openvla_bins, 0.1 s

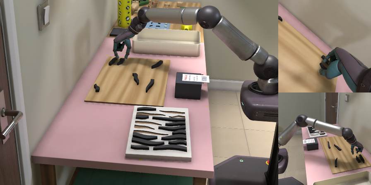R -86 -182 2066, -1 91 42, -100 -3 2, 14, tips 15 26 125, 15 67 125, 6 44 74, -10 40 66, -22 39 60. Base. Camera 774, 2 -91 -42

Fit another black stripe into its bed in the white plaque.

127 129 134 128 128 128 39 128 128 128 128 128 128 128 128 128 128 128 128 128 128 128 128 128 128
